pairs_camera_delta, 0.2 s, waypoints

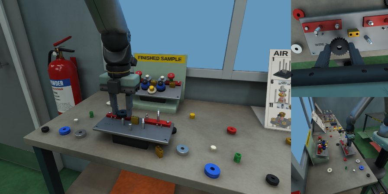R -75 47 514, 2 92 38, 95 11 -30, 38. Base. Camera 345, -1 -92 -39

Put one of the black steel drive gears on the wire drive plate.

position x=+0 y=+14 z=+6 rotation rx=+0.1 ry=+0.0 rz=+0.0 grip=-4 | base forward=+0 left=+0 turn_left=+0.0
